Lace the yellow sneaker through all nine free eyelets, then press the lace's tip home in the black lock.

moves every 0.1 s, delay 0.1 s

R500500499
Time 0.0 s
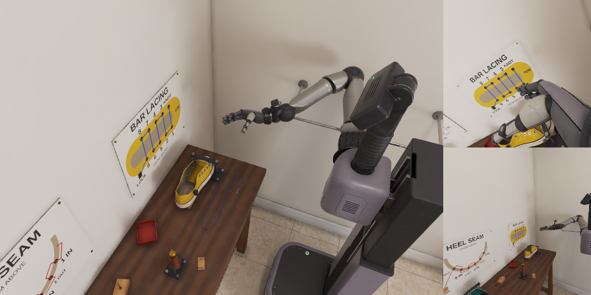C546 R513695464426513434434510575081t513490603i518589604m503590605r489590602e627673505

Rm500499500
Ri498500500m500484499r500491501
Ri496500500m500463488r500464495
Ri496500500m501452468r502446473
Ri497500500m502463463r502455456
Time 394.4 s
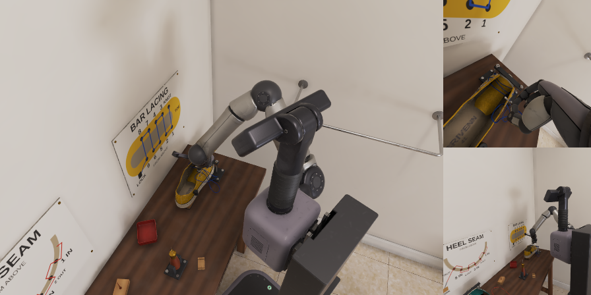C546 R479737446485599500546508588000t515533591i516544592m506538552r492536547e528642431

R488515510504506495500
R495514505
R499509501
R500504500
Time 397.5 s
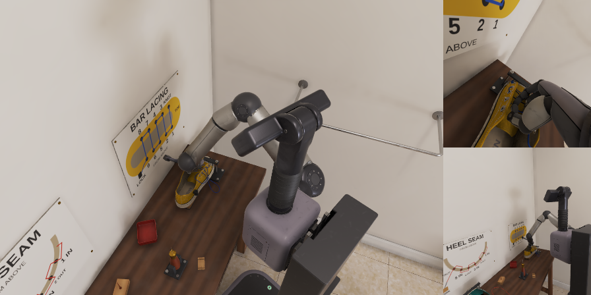C546 R471748453471596506547509588000t515533591i516544591m506538552r492536547e521648432

R499501501500499514500
R499501501500499514500
R499500501500498514500
R498500501500498514500
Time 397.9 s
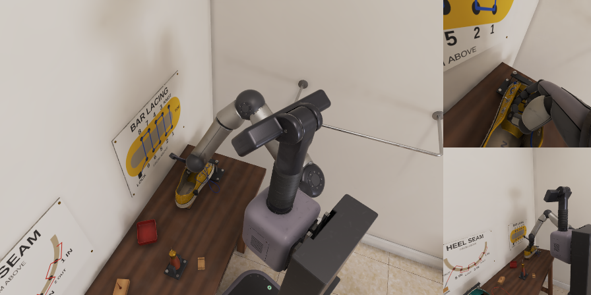C546 R470748453455589505543517589000t515533591i516544592m506538552r492536547e523646433

R498500501500498514500
R498500501499498512500
R499500500499498509500
hold
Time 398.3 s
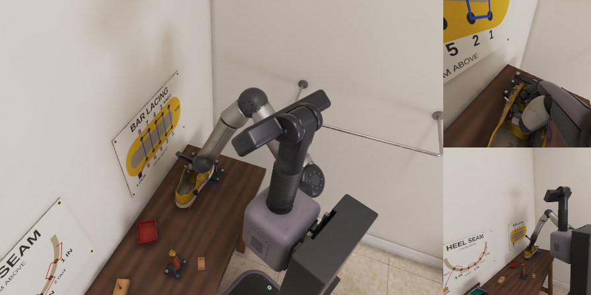C546 R468748453442581503538523589000t515533591i516544592m506538552r492536547e526646435

hold
hold
hold
R500499500499499497500
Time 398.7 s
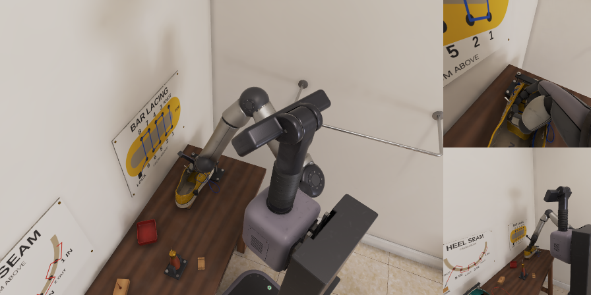C546 R468748453441581503537524590000t515533591i516544592m506538552r492536547e526646435

R501498500498498493500
R501498500497498491500
R500498499496498491500i503487491
Rt501510494i502492494m500499503r500500501e499497496
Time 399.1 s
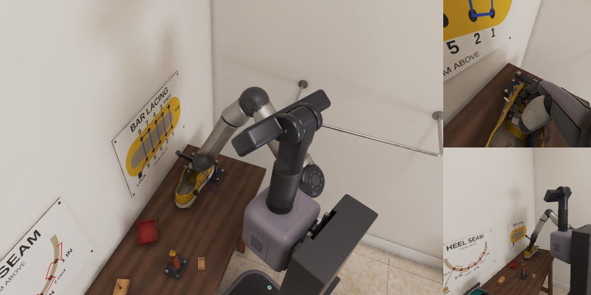C546 R469748453448586499538524590000t515533591i516544592m506538552r492536547e526645434

Rt500501498i500501498m500499505r500499504
Rt500495500i499507500m500499508r500498508
Rt500493500i499509500m500500504
hold
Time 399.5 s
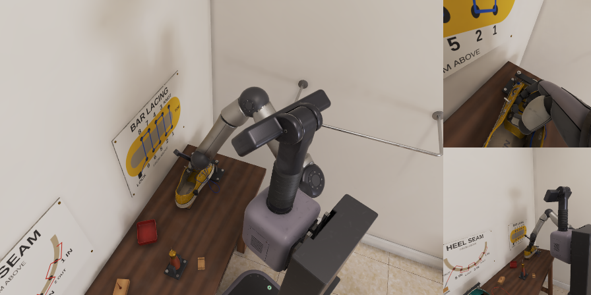C546 R469748453450587497538524589002t515529590i515551591m506537559r492534554e526645433

Ri500503500m500500502
Rt500499500m499500504
hold
hold
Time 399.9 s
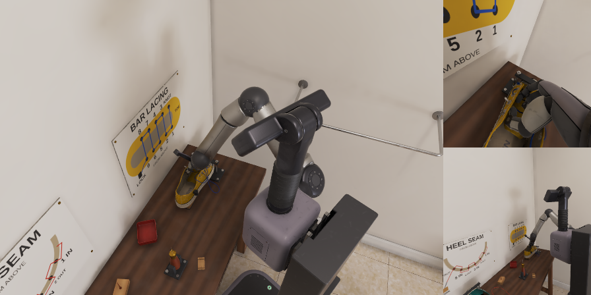C546 R469748453450587497538524589005t515526590i515552591m505537562r492534555e526645433

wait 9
R500499498t500499500i499501500
hold
R503496497
R506493498500500499500
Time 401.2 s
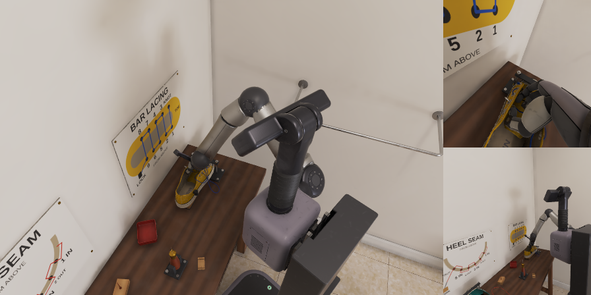C546 R469748453450587497538524589006t515526590i515553591m505537563r492534555e526645433

R508489498500501494500
R508488498499503489500
R504487498498504483500t500503499i500497499m500500499
R500489498497505479500t500501500i500500501
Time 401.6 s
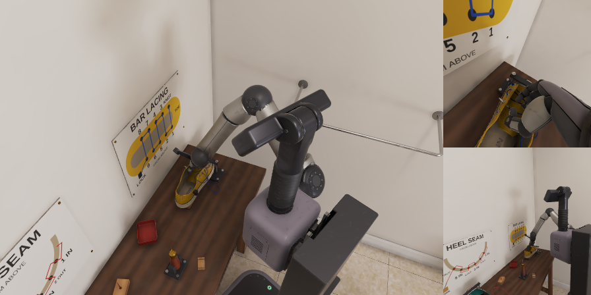C546 R472744453460591498542521588006t515526590i515553591m505537563r492534555e527643432

R493491499497506476500t500504499i500497499
R487494500497507475500t501507497i501494497m500500497r500500497
R485497499497506479500t500499501i500499500m500500501r500500501
R488498498497504485500i500501501r500500501
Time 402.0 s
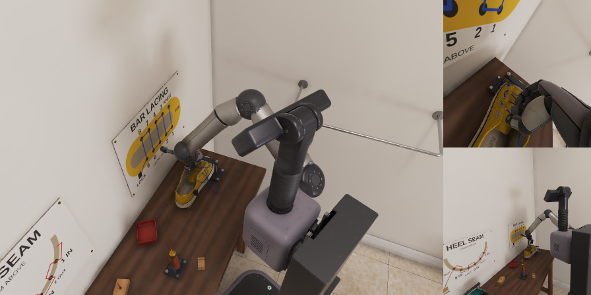C546 R469742453487599497554510584000t515531588i515549590m505537560r492534554e521649432

R494499498m500500502
R498499499
R500499500500500499500
hold
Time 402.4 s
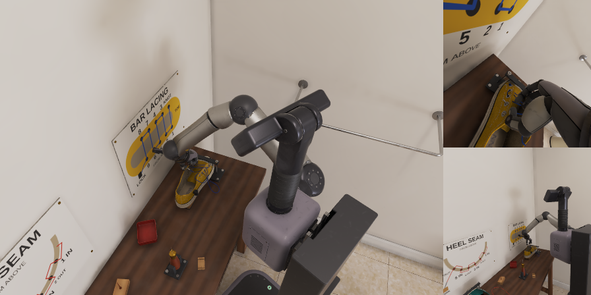C546 R468742453493600495555508583005t515527591i515552592m505537562r492534556e518651432

hold
R500500499
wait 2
R499500500503500503500
R498501501507500506500
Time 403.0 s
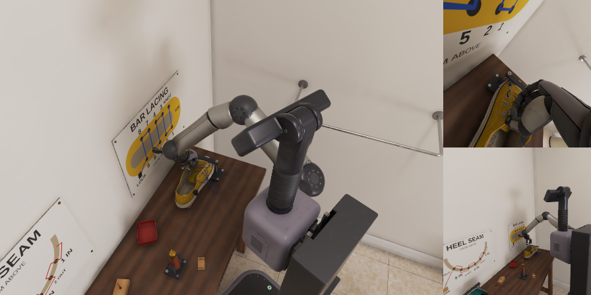C546 R468742453494600495555508583005t515527591i515552592m505537562r492534556e518651432

R497503503510501509500
R496505504512501511500
R496507504510501509500
R497509502
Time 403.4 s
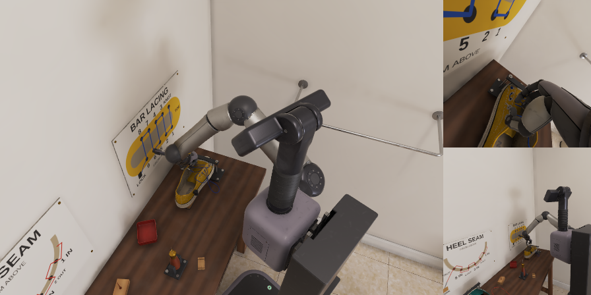C546 R466743455483598507556504583005t515527591i515552592m505537562r492534556e516650429

R498510501503500502500
R499509500
hold
R500502499
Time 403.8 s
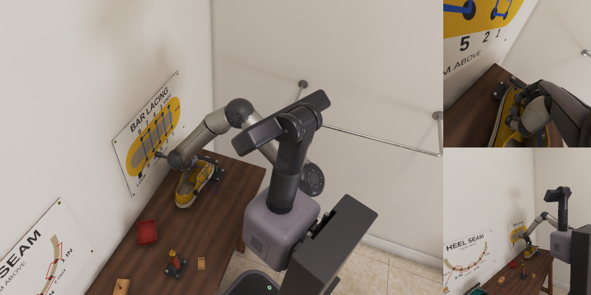C546 R465747455480597511556502583005t515527591i515552592m505537562r492534556e515652428

hold
Rt500505500i500496500
Rt500506500
R500500499i500495500
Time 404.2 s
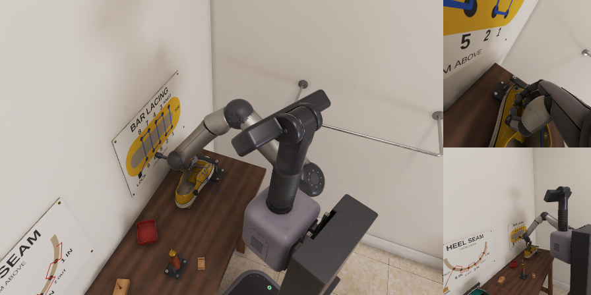C546 R465747455480597511556502583001t515530591i515550592m505537562r492534556e515652428

Rt500504500i500495500
Rt500503500i501495500
Rt500503500i501495500
Rt500504499
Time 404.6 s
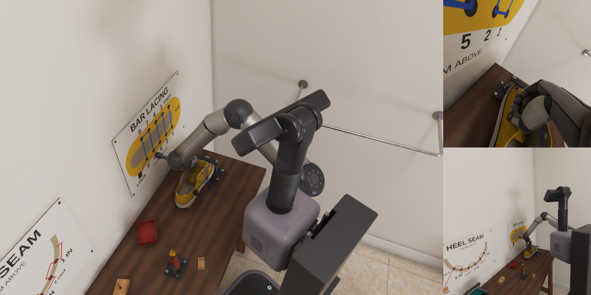C546 R465747455480597511556502583000t515533591i516545592m505536562r492534556e515652428

Rt501507495i501492495m500500499r500500499
Rt502513490i503488490m500500497r500500497
Rt501509493i502491493
Rt501511493i502489493m500500497
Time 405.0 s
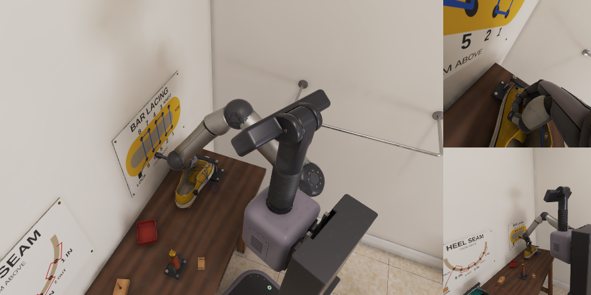C546 R465747455480597511556502583000t515534590i516544592m505537560r492534553e514652428

Rm500500497r500500498
Rr500500498
Rm500500497r500500498
hold
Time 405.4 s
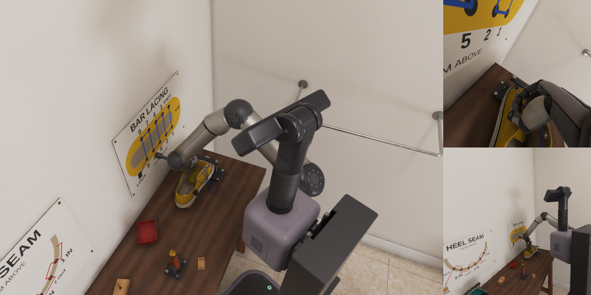C546 R465747455480597511556502583000t515534590i517544592m505537556r492534551e514652428

Rm500500498r500500498
Rm500500498
hold
Rm500501498r500501498
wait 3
Rt501512493r500501499
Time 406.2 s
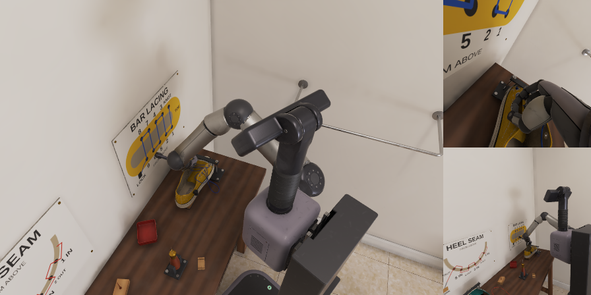C546 R465747455480597511556502583000t515534590i517544592m505538553r492536547e514652428

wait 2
R499499500
R497498501
R496497502
R496497502t501509495i501491494
R497497502t500503498i500497498
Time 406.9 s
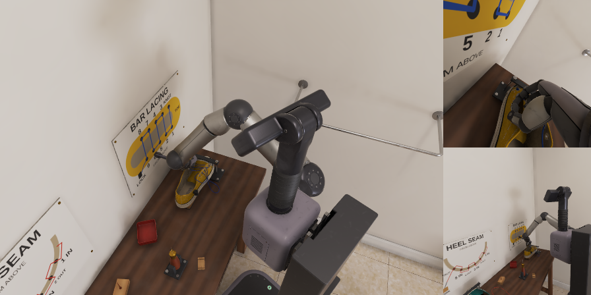C546 R464747456480597511556502583000t515534591i517544592m505538553r492536547e514653428

Rt500499500i500501500
Rt500498500i500502500
Rt500496500i500504500
Rt500495500i500505500
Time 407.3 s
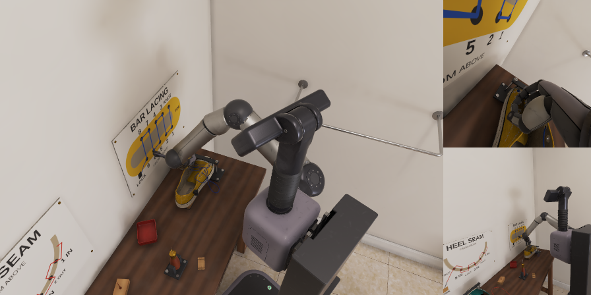C546 R464746456480597511556502583000t515533591i516545592m505538553r492536547e514653428

Rt500495500i499507500m500499504r500499504
Rt500496500i499505500m500499506r500498505
Rm500499507r500498506
Rm500500505r500499505
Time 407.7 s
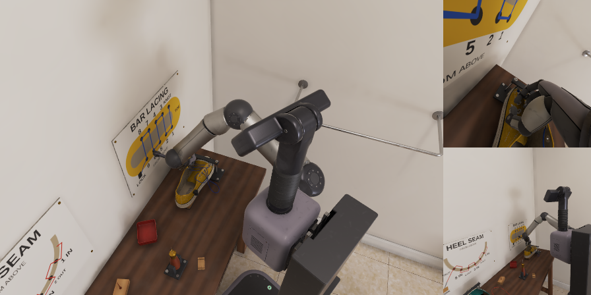C546 R464746456480597511556502583004t515528591i516552592m505536557r492534551e514653428

Rm500500504
Rr500500502
hold
Rr500500501
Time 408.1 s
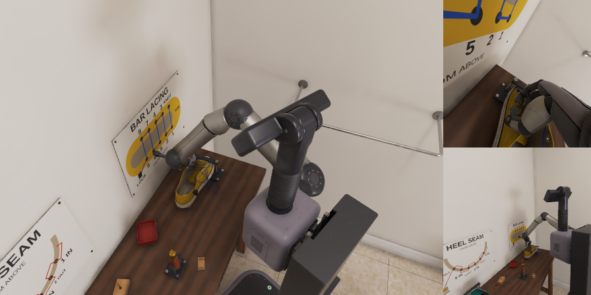C546 R464746456480597511556502583005t515527591i515552592m505536562r492534555e514653428

R501500499
R502501498499500499500
R503501497498500498500
R503502497498500497500
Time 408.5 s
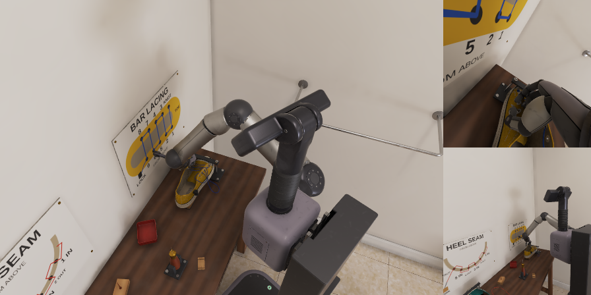C546 R464747456481598510556502583005t515527591i515552592m505536562r492534555e514653429

R503502497499500497500
R502501498499500497500
hold
hold
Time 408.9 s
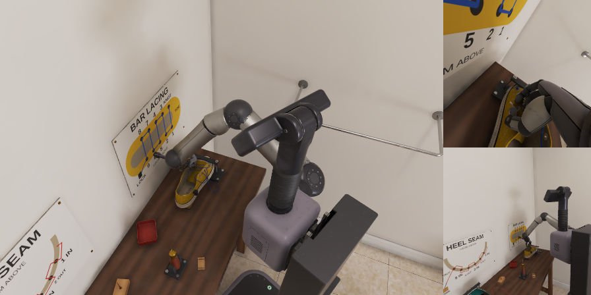C546 R465747455484598508556502583005t515527591i515552592m505536562r492534556e514653429

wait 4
R500500499
R501500499t500504500i500495500
Rt500505500
Ri500494500
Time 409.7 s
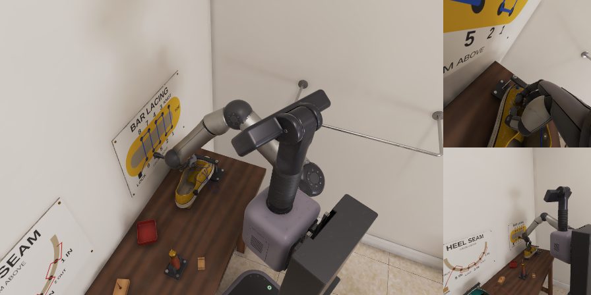C546 R465747455485598508556502583001t515529591i515549592m505536562r492534556e514654429

Rt500503500i501494500
Rt500502500i501494499
Rt500503500
Rt500501500i500499500
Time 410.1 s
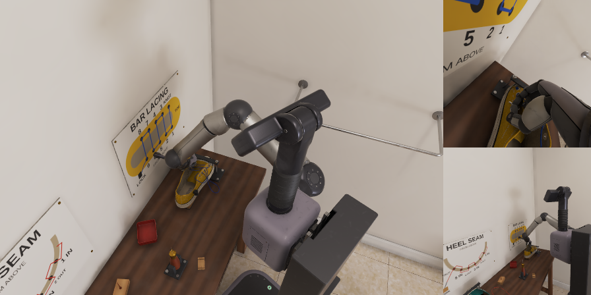C546 R465747455485598508556502583000t515532591i516544592m505536562r492534556e514653429

Rt501508495i501492495m500500499r500500499
Rt502516488i503484487m500500497r500500497
Rt503521483i504480482
Rm500500497
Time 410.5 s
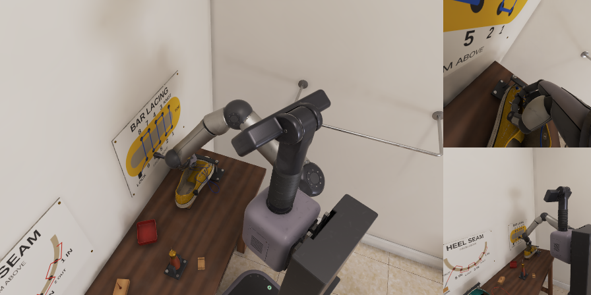C546 R465747455485598508556502583000t514534590i517543591m505536560r492534553e514653429

Rt505520484m500500497r500500498
R500500499r500500498
Rm500500497r500500498
hold
Rm500500497r500500498
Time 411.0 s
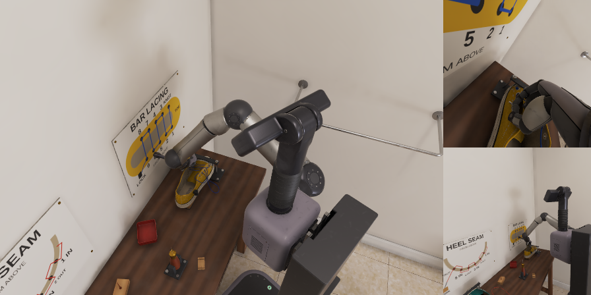C546 R465747455485598508556502583000t514534590i516543591m505537556r492534551e514653429

hold
hold
Rm500501499r500501498
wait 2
R499499500501500503500
R497498500503500505500r500501499
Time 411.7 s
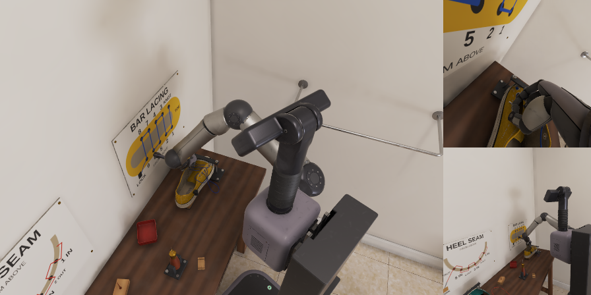C546 R465747455484598508556502583000t514534590i516543591m505537553r492535548e514653429

R496497501504500507500
R495496502504500508500
R496495502506499511500
R496494501508498515500e501487485
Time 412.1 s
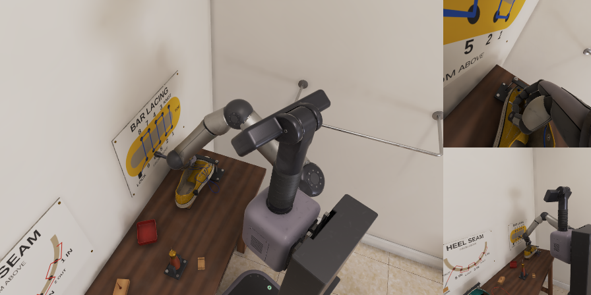C546 R463746456475596513555503583000t514534590i516543591m505537553r492536547e515651427

R497491500511498521500e501484479
R497486499514498526500e503484482
R499474495517499528500e507483487
R500461491519501529500e510482488
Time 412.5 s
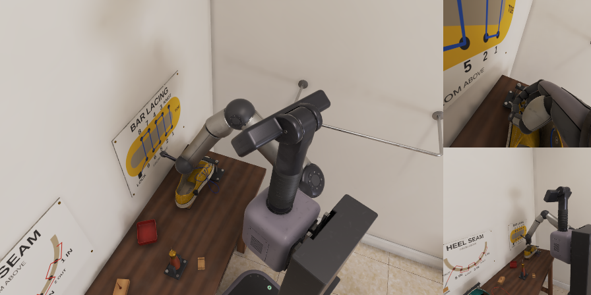C546 R462741457449582527552504585000t514534590i516543591m505537553r492536547e516646421

R501451489519502530500e511480483
R501446488519503531500e512482487
R502443487518502529500e514483490
R502441486517502526500e515482488
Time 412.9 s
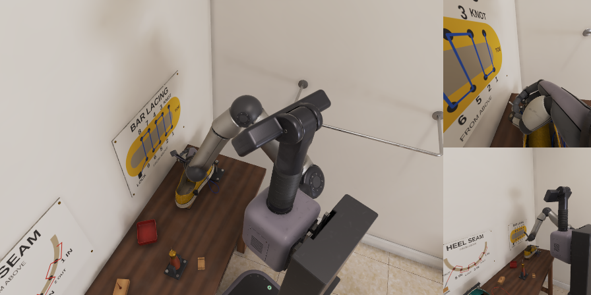C546 R461722453426551544553503585000t514534590i516543591m505537553r492536547e520639417

R503439486517501522500e516481484
R502438485516501519500e518483490
R502437485516501517500e519484491
R502438487515502516500e519485491
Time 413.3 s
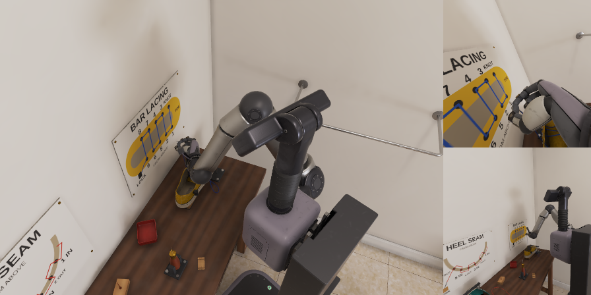C546 R462700449418522552553500585000t513534590i516543591m505537553r492536547e527633413

R501438488514502516500e519488496
R500440488513502515500e519489497
R500445489510502514500
R500453490508502513500
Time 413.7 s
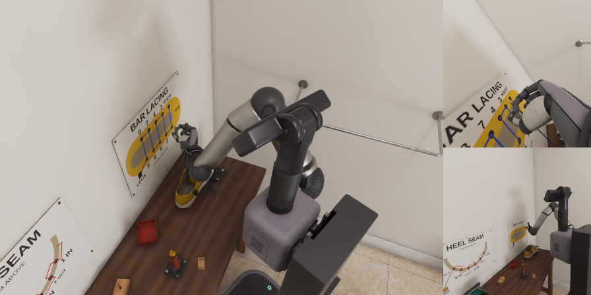C546 R462678445417499556556497583000t513534590i516543591m505537553r492536547e533629411

R500466492506501510500t507520483i505481483r500501500
R500477495504501506500
R500488497502500503500
R500495499
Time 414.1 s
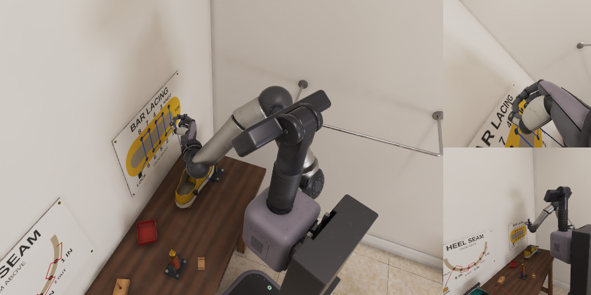C546 R462668443418488556557498582000t514534590i516543591m505537553r492537547e536627409

R500499499501500501500
hold
hold
hold
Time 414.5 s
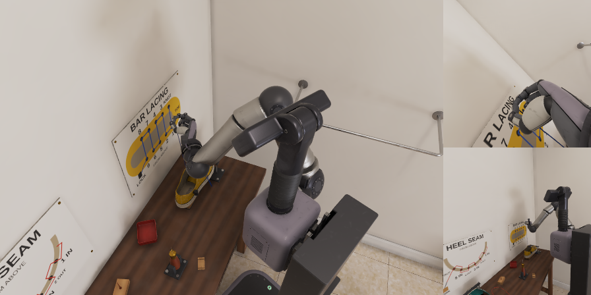C546 R462668443418487556557497582000t514534590i516543591m505537553r492537547e536627409

hold
hold
hold
hold
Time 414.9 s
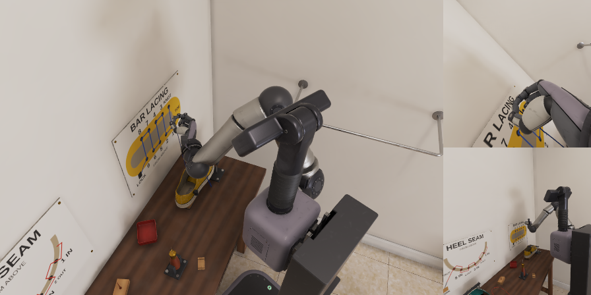C546 R462668443418487556557497582000t514534590i516543591m505537553r492537547e536627409

hold
hold
hold
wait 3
R503502497496501496500t507520484i505482485m500500499e505500509
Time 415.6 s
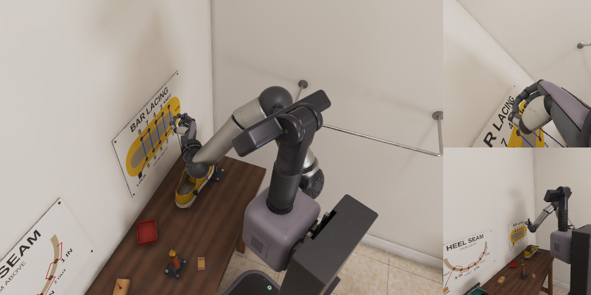C546 R462668443418487556557497582000t514534590i516543591m505537553r492537547e536627409

R508506493492502492500t507517487i504485488e510500516
R515511487486504484500t506515489i503487490e516498518
R521516482482505478500t506514490i503488492
R524518479480503472500t506512491i503489493e523499521
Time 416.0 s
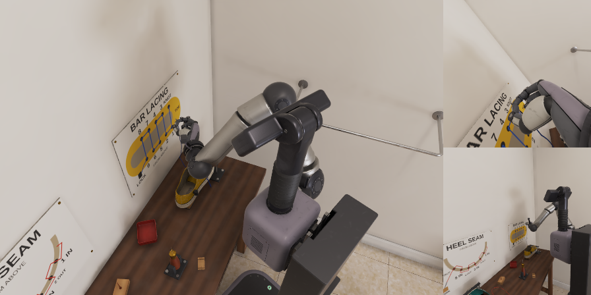C546 R467672439420508560560500580000t514534590i516543591m505537552r492537547e541626414

R525519478480500469500t506512492e523503527
R525519480483495467500t506511492i502491494e523504528
R524519482485490466500
R523519483488486466500t506511493
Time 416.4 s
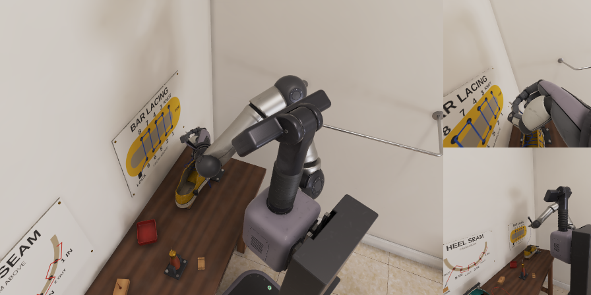C546 R476680432430550551556494583000t514533590i516543591m505537552r492537547e549627422

R522519483490483466500i502492495
R520520484493480467500
R518521485494478468500t506510493
R514523487494476470500
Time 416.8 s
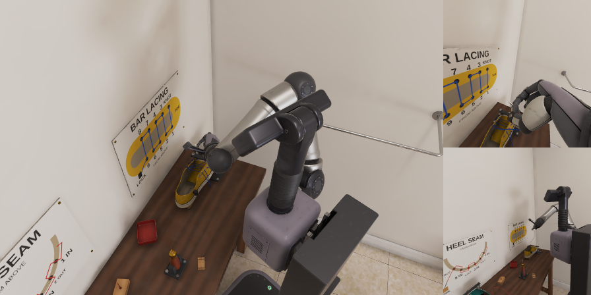C546 R484689426447579530532485594000t514533590i516542591m505537552r492537547e556629429

R512525490494474471500
R508528492493473472500
R506531494492472473500
R503533496491471475500
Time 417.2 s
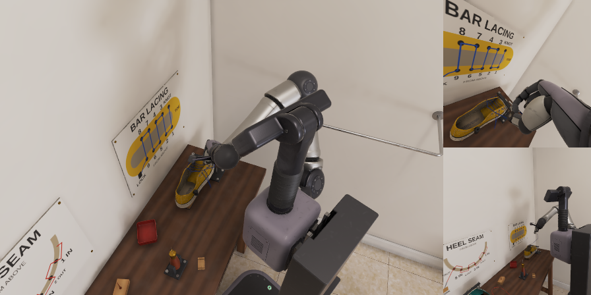C546 R488699422471595510496489599000t515533590i516542591m505537552r492537547e558633436

R501535497491470477500
R500537497491469479500
R500539497490467481500e499523522
R500539496490466484500
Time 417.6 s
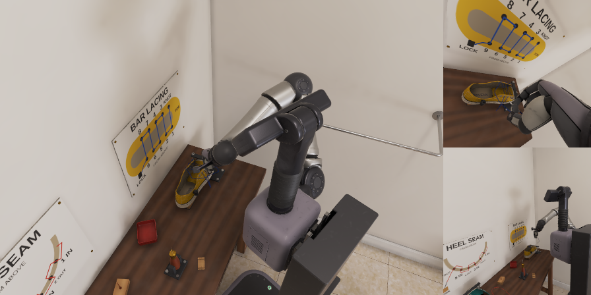C546 R489712421497600492459506591000t515533590i516542591m505537552r492537547e558641445

R500539496490465486500
R501540496491464490500
R501540497492463493500
R501540496492462496500
